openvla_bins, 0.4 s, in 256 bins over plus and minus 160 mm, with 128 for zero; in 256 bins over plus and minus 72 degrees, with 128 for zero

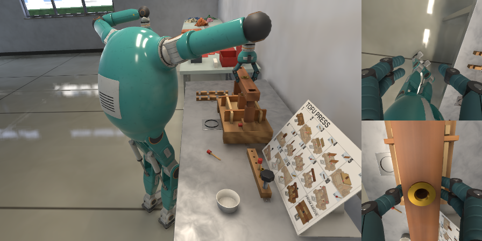R 325 -207 1137, 4 85 52, 100 -2 -5, 50, tips 0 -34 145, 12 33 146, -12 33 146. L -218 -477 1522, 5 86 51, 100 -6 1, 56, tips 0 37 146, 12 -36 147, -12 -36 146. Base. Camera 1418, -5 -86 -51

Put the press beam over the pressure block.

129 135 132 128 128 128 72 128 128 128 128 128 128 128 128 128 128 128 128 128 128 128 114 128 128 128 128 128 128 128 128 128 128 128 128
